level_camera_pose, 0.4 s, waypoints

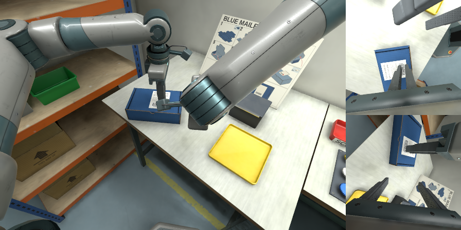R 77 384 387, 8 72 69, 7 -70 71, 105. L -42 423 455, 0 100 0, -11 0 -99, 12. Base. Head 9 48. Camera 526, 0 75 66, 100 0 0
R519596347508572569507430571105 L490606364500600500489500401012 B500500500 E500500

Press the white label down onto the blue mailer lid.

L465592362500600500490500401081 E500501
